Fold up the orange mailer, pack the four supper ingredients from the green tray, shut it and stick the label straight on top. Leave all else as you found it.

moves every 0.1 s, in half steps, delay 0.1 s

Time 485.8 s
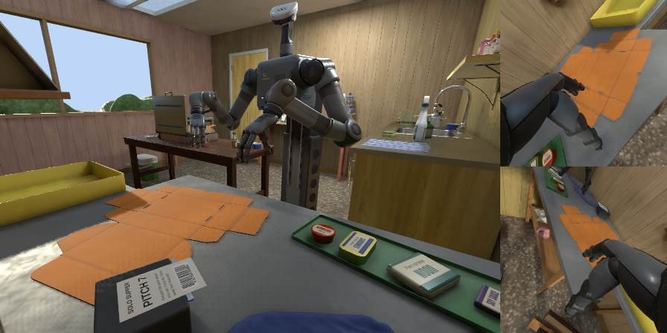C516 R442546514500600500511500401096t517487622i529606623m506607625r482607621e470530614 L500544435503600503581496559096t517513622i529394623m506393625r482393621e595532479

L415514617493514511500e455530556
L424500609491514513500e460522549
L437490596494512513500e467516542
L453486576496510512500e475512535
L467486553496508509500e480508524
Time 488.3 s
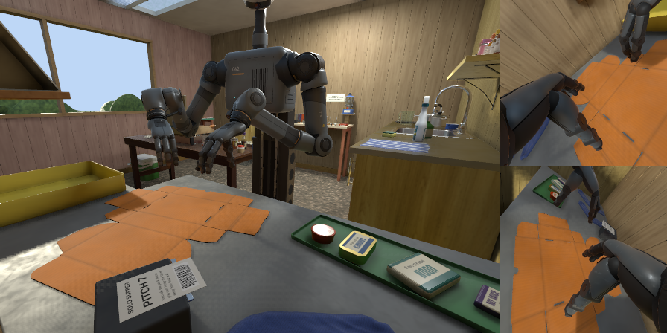C516 R430546436500600501547500412096t517487622i529606623m506607625r482607621e420530540 L475546409492599492566511574096t517513622i529394623m506393625r482393621e565540471

L501496506
hold
hold
hold
hold
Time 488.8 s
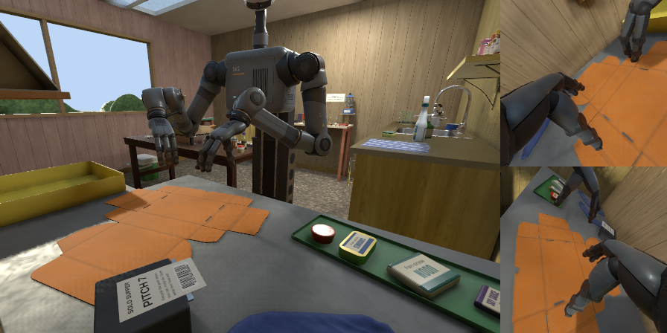C516 R430546438500600500547500412096t517487622i529606623m506607625r482607621e420530541 L474546410492599491567512574096t517513622i529394623m506393625r482393621e565540471

hold
B500500500 E493502
E471506
E442513
E418518
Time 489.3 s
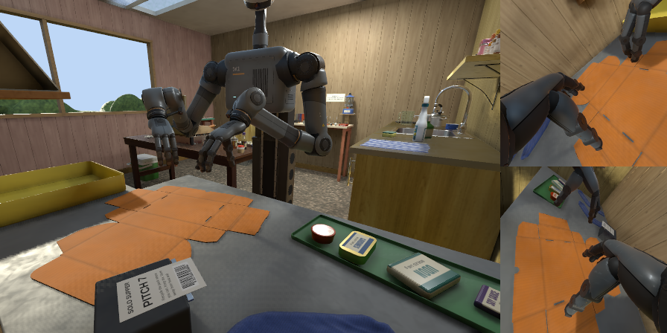C516 R430546438500600500547500412096t517487622i529606623m506607625r482607621e420530541 L474546410492599491567512574096t517513622i529394623m506393625r482393621e565540471

E414519
E432514
hold
hold
hold
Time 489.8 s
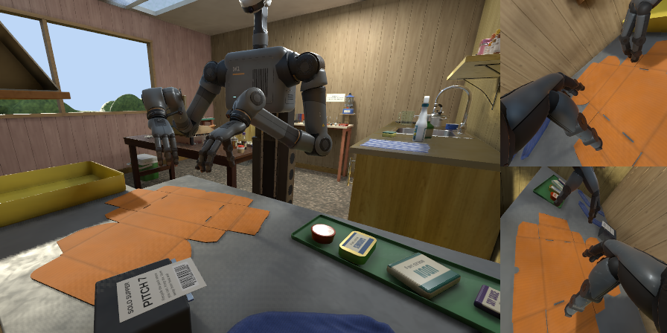C516 R430546438500600500547500412096t517487622i529606623m506607625r482607621e420530541 L474546410492599491567512574096t517513622i529394623m506393625r482393621e565540471

hold
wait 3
Lm500501500
Lm500515500r501508501
Lm500547486r503537497
Li500501500m500555466r505562472
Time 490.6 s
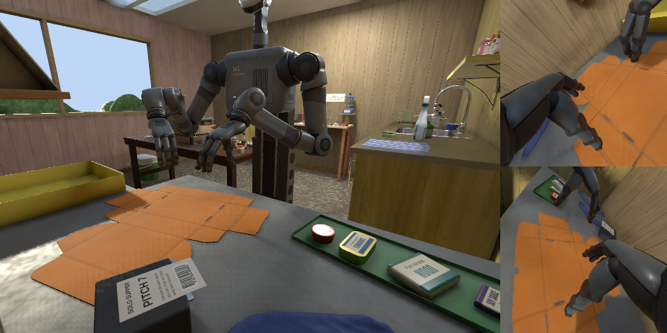C516 R430546438500600500547500412096t517487622i529606623m506607625r482607621e420530541 L474546410492599491567512574096t517513622i529394623m506403625r483398622e565540471

Lm500542454r504555453
Lm500518465r501528452
hold
Lm500502494r500500490
Lr500499496
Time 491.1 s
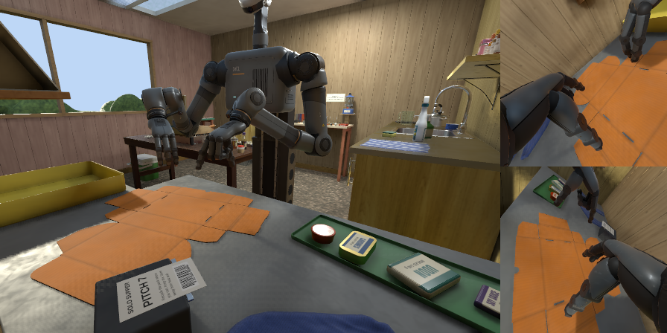C516 R430546438500600500547500412096t517487622i529606623m506607625r482607621e420530541 L474546410492599491567512574071t517513622i529395624m506456576r487460569e565540471

Rm500499500 Lm500500499
Rm500485500r501492501
Rm500453486r503463497
Ri500499500m500445466r505438472
Rm500458454r504446451
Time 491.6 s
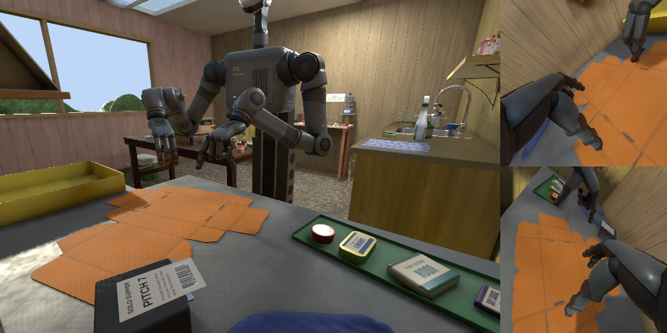C516 R430546438500600500547500412080t517487622i529606624m506562611r485567616e420530541 L474546410492599491567512574071t517513622i529395624m506456575r487459566e565540471

Rm500482465r502472455
hold
Rm500498494r500498492
Rr500500495
R498504497500496500500t500505502i499490502r500501496 L496502505t500495502i499510502
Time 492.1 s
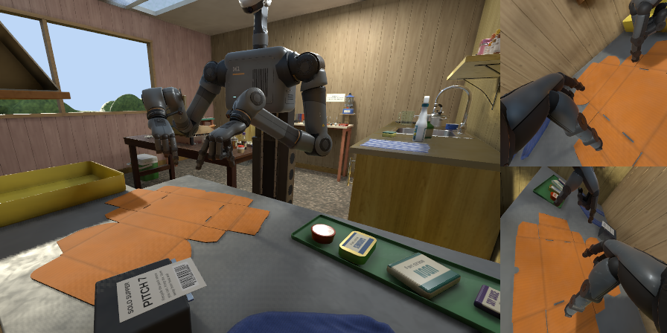C516 R430546438500600500547500412071t517487622i529605623m506544575r487539570e420530541 L474546410492599491567512574071t517513622i529395624m506456575r487459566e565540471

R496512491500488500500t500511502i499485502 L488508511500498500500t500489502i499516500
R491520484500482500500t500511501i499492501 L478518521500494500500i499515498
R486524480500478500500i500496500 L466526532500492500500t500490500i499511492e494500499
R487526478500474500500t500504500i500497500 L456530541500490500500t500491496i499511486e494500492
R488526476500474500500t500504500i500497500r500500499 L452534546500488500500t500489491i499510488e485502496
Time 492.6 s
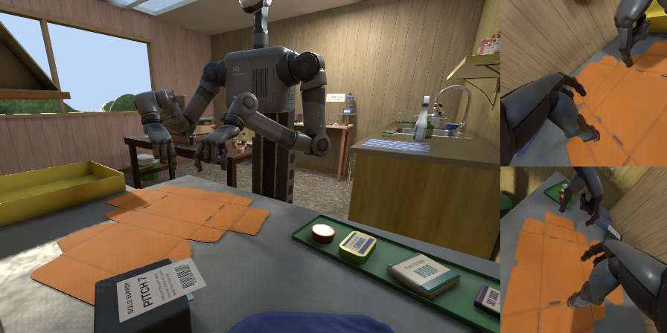C516 R428550435500600500559500419053t517499623i528593625m506544575r487540567e418529537 L469550416493599491563512576047t517500624i527415619m506456575r487459566e564540472

R489526478499474498500t500516501i499486500m500500498r500500497 L450536548501488502500t500488485i500504493e481502491
R488526479499474498500t500504500i500498500m500501500r500500499 L449538549501488502500t500490489i500499500e479502488
R488528479498474501500t499498500i500502500m500500501r500500501 L451536549500490500500t500494501i500506497m500500499r500500499e478500479
R488528476498474501500t500494499 L455536554500492500500t500502501i500502499m500500501r500500501e479498471
R489530478500474500500r500500501 L462536557500492500500t500499499i500502500m500501500r500501500e481498477
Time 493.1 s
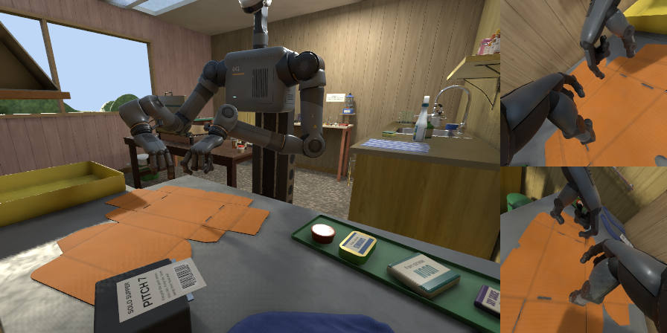C516 R424558429500600500577500437045t517505624i527588625m506544575r487540566e415526529 L456560429493599489555512583028t517485613i527425609m506456574r487459566e559541469

R491534477500474500500t500499500 L468534562501494502500t501488493i500507498m500500498r500500498e482498481
R497540478500478500500 L476532566t500499496i500499500m500499500r500501500e486498490
R503548480500482500500 L483532569t500499499i500502498m500499500r500499500e489502508
R510552483500486500500 L484530568t500505499i501495501m500500501r500500501e487504524
R518550487 L487532565t500502499e487504526
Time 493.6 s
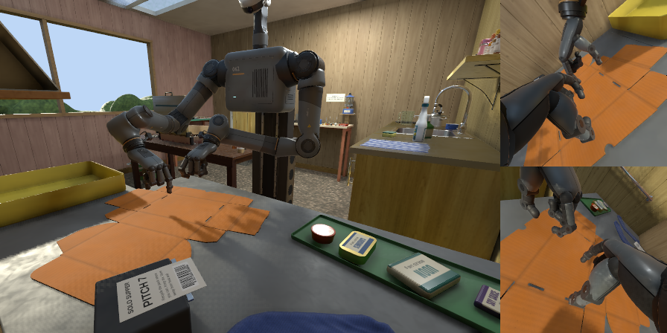C516 R424569423500600500589500454047t517503624i527589625m506544575r487540567e414523518 L449570446494599489552513585024t517482609i526427608m506456574r487460566e554540466

R519544492 L488536555
R515534494498500501500 L490542541
R508526497 L494542526
R504522499 L498536511
R503520500 L500530503
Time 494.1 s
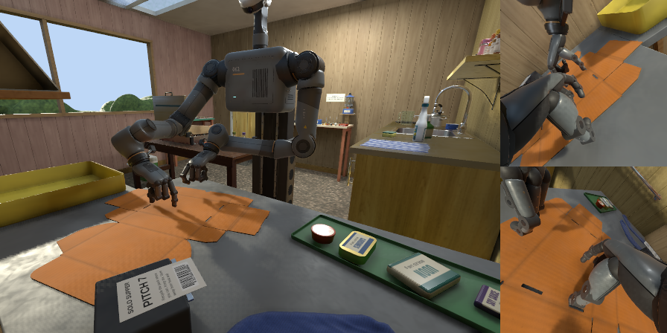C516 R427579421500600500590500456047t517503624i527589625m506544575r487540567e417525515 L447580457494599489552513585027t517483608i527424609m506456575r487460566e552541471

R500516500 L500526500
R498516501 L500520500
Rt500506500i500496500m500500499r500500499
Rt500510500i499491500m500500497r500500497
R498516501t500513500i499489500
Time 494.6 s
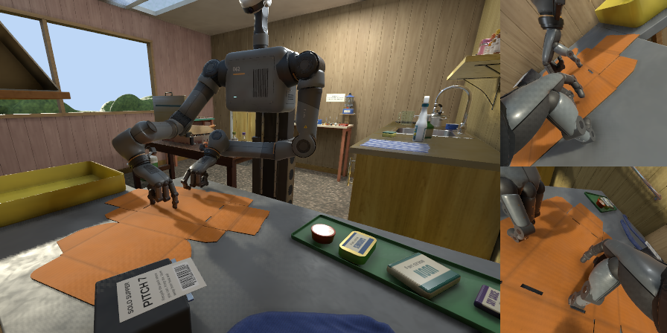C516 R427580420500600499590499456048t517502624i527589625m506544575r487540566e418525515 L447585458493599489552513585027t517483608i527424609m506456575r487460566e552541472

Rt500510500i499492500m500500497r500500497
Rt501506500i500495500m500500497r500500497
Rt501503500i500497500m500500497r500500497 L498502497
Rt501502500i500499500m500500497 L497502495
Rt501501500r500501499
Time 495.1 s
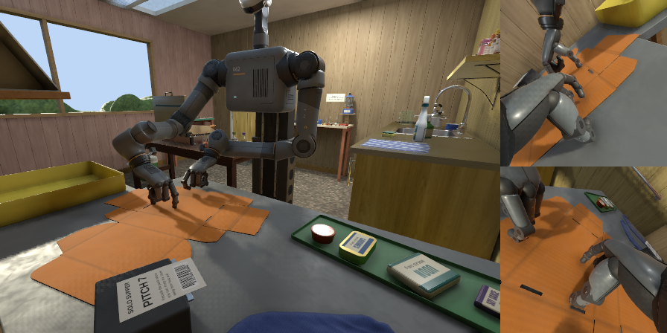C516 R427580420500600499590500456045t516505623i527588625m506544569r487540561e418525515 L447585457493599489552513585027t517483608i527424609m506456575r487460566e552541472

Ri500500501m500500501r500501501
Rt500500501
Ri500501500m500500502r500500502
Rm500500502r500499502
Ri500500499 L498504497
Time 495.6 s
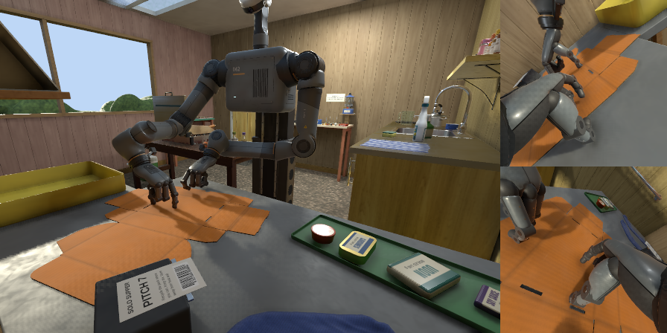C516 R428579420500600499590500456044t516505624i527587625m506544570r487541563e418525515 L447585457493599489552513585027t517483608i527424609m506456575r487460566e552541472

Rr500500501 L498508497
Ri500501500m500500501 L497510500
L497512500
Rt500499500r500500501 L499512498
R499502498500500500500m500500501 L499500498
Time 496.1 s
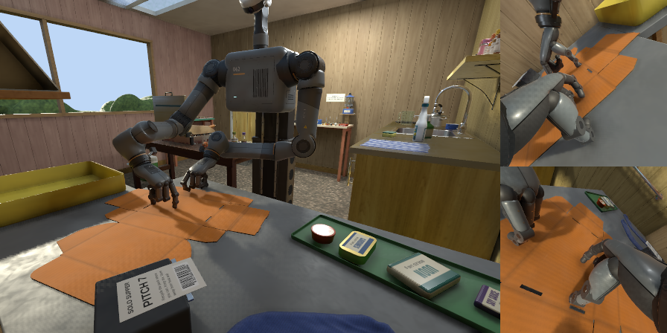C516 R428580420499600499590500456044t516505624i527588625m506544572r487541564e418525515 L447586457493599489552513585026t517483607i527424609m506456575r487460566e552541472

hold
hold
Ri500501500
hold
hold
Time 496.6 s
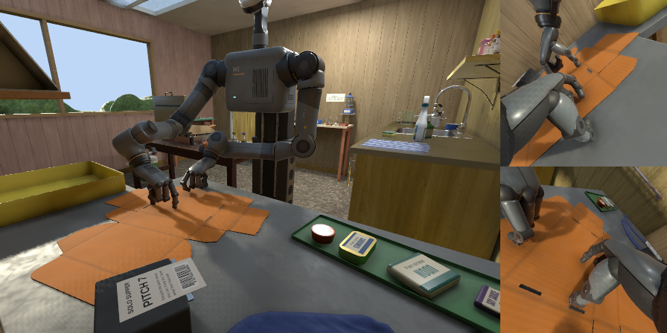C516 R427580420499600499590500456045t516504624i527588625m506544573r487541565e418525515 L447586457493599489552513585027t517483607i527424609m506456575r487460566e552541472

L499502498
L499506498
L502510499
R500500500 L500500500
Rr500500501 Lt500501501
L499500498
hold
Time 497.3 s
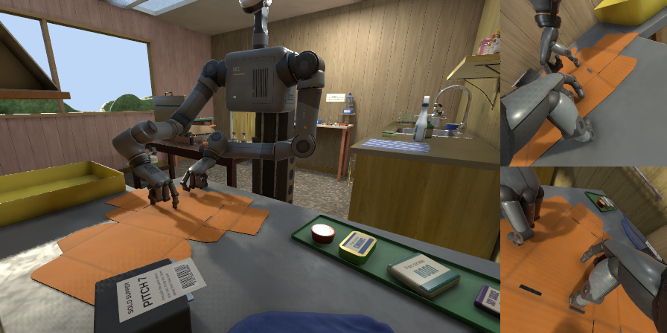C516 R428580420500600500590500456046t516504624i527589625m506544573r487541565e418525515 L446586457493599489552512585027t517483607i527424609m506456575r487460566e552541472

hold
Rm500500501
Rt500499500i500501500m500500502r500500501
R500504500
R500508500
R500500500i500501500 L500500500
hold
Ri500501500
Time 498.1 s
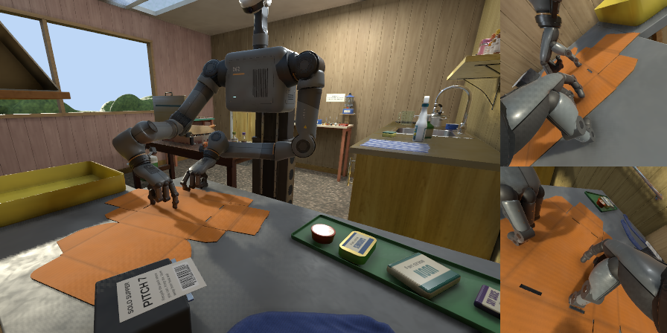C516 R427579420499600500590500456047t516503624i527589625m506544575r487541566e418525515 L447586457493599489552513585027t517484608i527424609m506456575r487460566e552541472

hold
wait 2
Lt500500499
R500504500 L500504500
R500508500 L500508500
R500500500 L500500500
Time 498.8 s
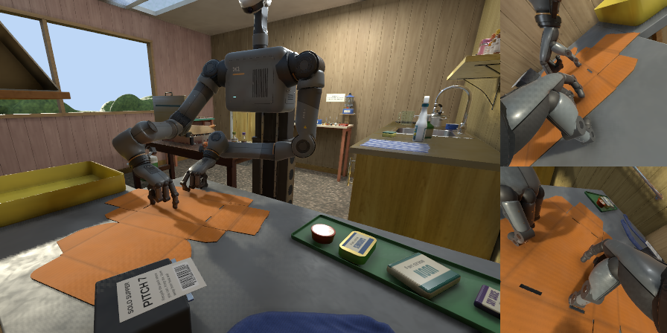C516 R427580420500600499590500456047t516503624i528590625m506544575r487541566e418525515 L446586457493599489552513585027t517483607i527424609m506456575r487460566e552541472

hold
Lt500501501
hold
hold
hold
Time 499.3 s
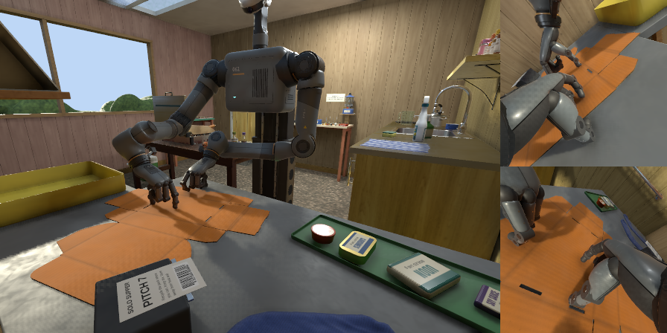C516 R427580420499600500590500456048t517503624i528590625m506544575r487541566e418525515 L446586457493599489552513585027t517483608i527424609m506456575r487460566e552541472

R500512500
R500522500
R500524500
hold
hold
hold
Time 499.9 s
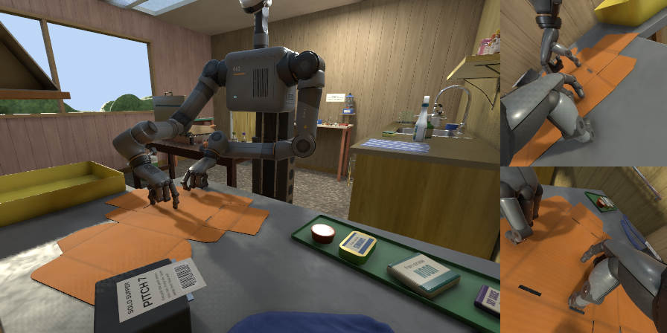C516 R428580420500600499590500456049t517501624i527589625m506544575r487541566e418525514 L447586457493599489552513585027t517484608i527424609m506456575r487460566e552541472

R498528501t500502500 L497502492
R498532501 L495502489t500499499
L494502487
Rt500503500 L492502486
Rt500504500i500502501 L494502485
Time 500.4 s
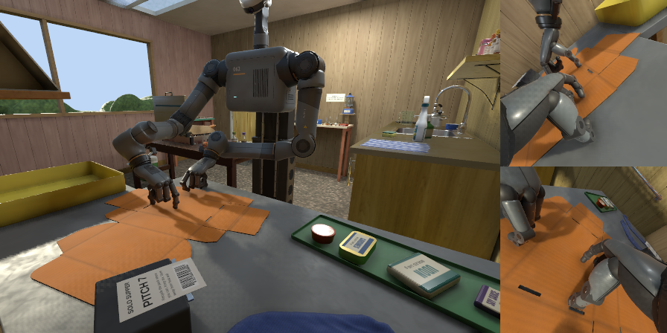C516 R428580420500600499590500456049t517501623i527589625m506544575r487541566e418525514 L446586456493599489552513585027t517483607i527424609m506456575r487460566e551541471

R497532502 L495502486
hold
Rt500504500i500503500
Lt500500501
Rt500505501
hold
R500534500 L497502492t499499500
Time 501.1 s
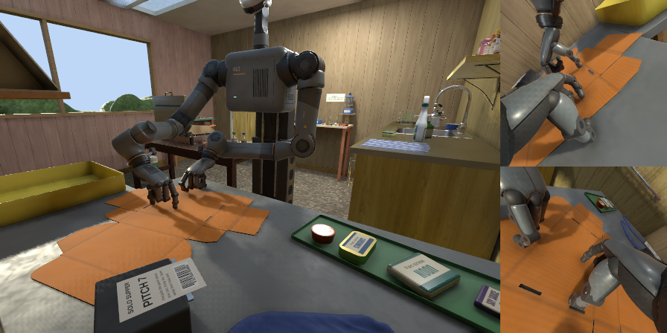C516 R428580420500600499590499456048t517502623i527590625m506544575r487541566e418525514 L446586455493599489552513585028t518484608i527424609m506456575r487460566e551541471

R500536500 L499500491502498499500
L499498491t499499499
L499494491
L499488491
Rt500505501 L497484490t499498499
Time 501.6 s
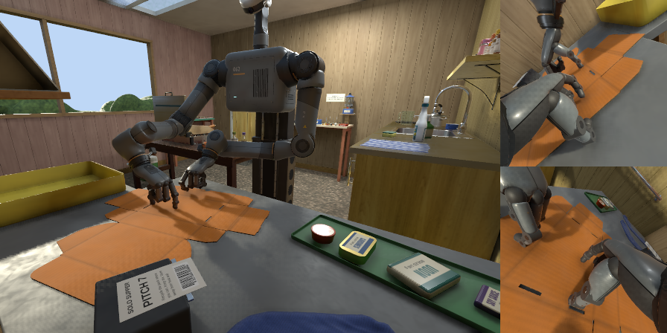C516 R428580420500600499590499456048t517502623i527590625m506544575r487541566e418525514 L446585455494599489551512585028t518484608i527424609m506456575r487460566e551541471

L496480491498500501500
R498536501t500506501 L497480492t501500500
Ri500504500 L501494502t500501500
L504514512503500498500
L502532513
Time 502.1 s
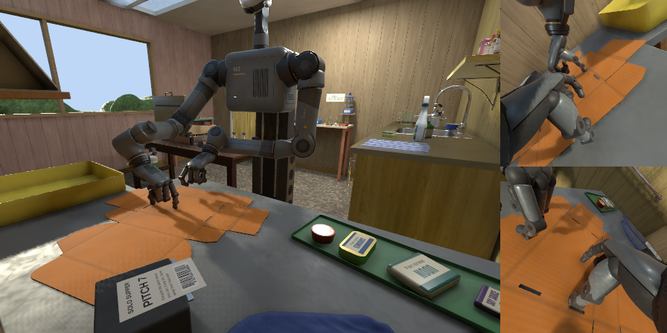C516 R428580420500600499590500456048t517502624i527590625m506544575r487541566e418524514 L446581455493599488551514585027t517483607i527424609m506456575r487460566e551541471

Rt500506500 L499538506
L497526492
Ri500503499 L495512486
Ri500503499 L493502483
L493500483
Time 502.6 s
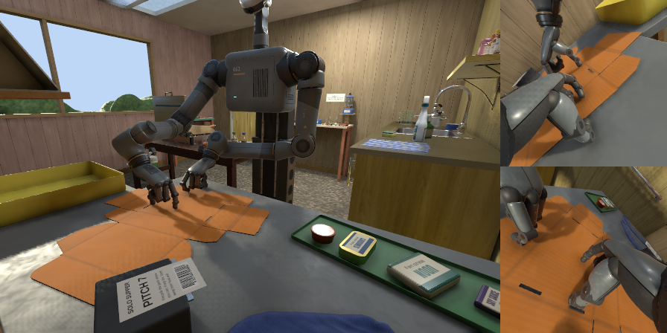C516 R427580420500600499590500456048t517502623i528590624m506544575r487541566e418524514 L446586455494599489551512585027t517484607i527424609m506456575r487460566e551541472

L494494487
Rt500507501 L496488491
L496480491t501499500e499500491
Ri500502501 L497478490500500500500
L496478488497500502500t500499500
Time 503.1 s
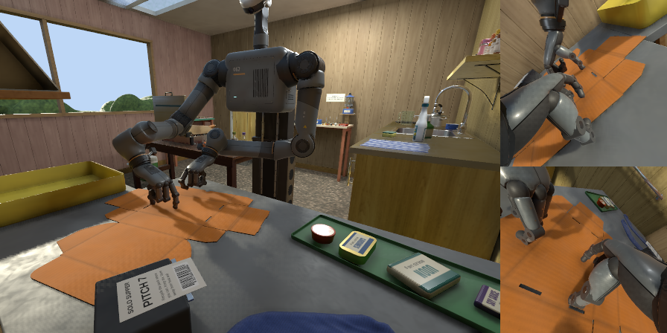C516 R427580420499600499590500456048t517502624i528590624m506544575r487541566e418525514 L446582454493599489551513585027t517484608i527424609m506456575r487460566e551541471

L496476488495500503500
L494476487492500506500
L494476485489500505500
L493478483487500506500
L492478481484500509500
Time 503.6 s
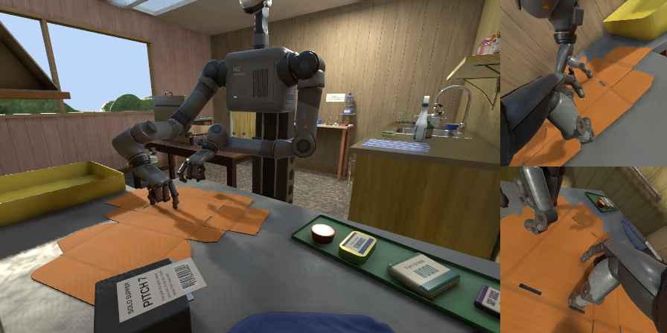C516 R427580420500600499590500456048t517502624i528590625m506544575r487541566e418525514 L445575451488597480550523583027t517483608i527424609m506456575r487460566e551541469

Rt499507500 L493480480483500510500
L494486485484500512500
L502502506490500507500
L512520528
L524534527498500501500
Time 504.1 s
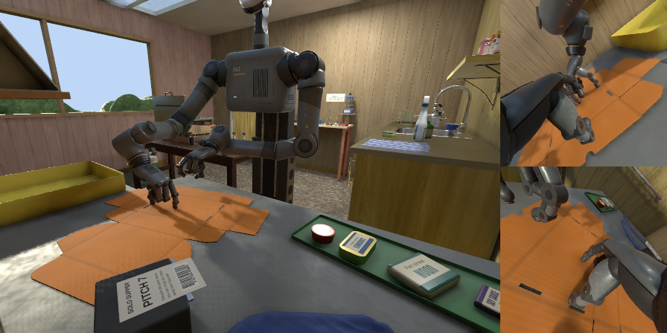C516 R427580420500600499590500456048t517502623i528590625m506544575r487541566e418525514 L444572451481593469548536580027t517483608i527424609m506456575r487460566e553541468

L532542514e530498498
L540544501498500501500e537496491
L540538491
Rt499507501i500501500 L539528482
L534520476
